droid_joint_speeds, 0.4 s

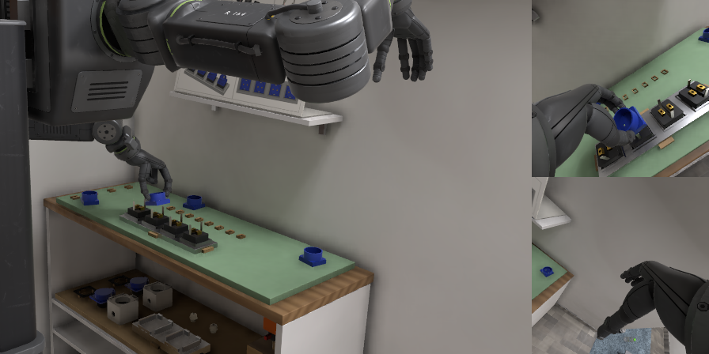R joints -61 81 87 125 85 -81 26, 400 -405 455, 0 0 -100, 100 0 0, 81, tips 13 -10 103, 18 89 104, 3 90 105, -11 90 102, -24 88 86. L joints -11 46 -21 121 23 -51 43, 398 207 102, 0 -24 -97, -100 5 -1, 36, tips 12 -15 104, 20 -63 105, 5 -63 105, -9 -36 47, -18 -35 42. Torso joints 919. Base. Camera -501 -945 550, 72 64 -26, 68 -73 6

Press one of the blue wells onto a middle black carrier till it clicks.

[0.00, 0.00, 0.00, 0.00, 0.00, 0.00, 0.00, 0.00, 0.000, 0.000, 0.000, 0.000, 0.000, 0.000, 0.000, 0.000, 0.000, 0.000, 0.000, 0.000, 0.000, 0.000, 0.000, -0.01, -0.02, -0.01, -0.04, -0.02, 0.04, -0.01, 0.74, 0.000, 0.000, 0.000, 0.000, 0.000, 0.000, 0.000, 0.000, 0.000, 0.000, 0.000, 0.000, 0.000, 0.000, 0.000, 0.000, 0.000, 0.000, 0.000]
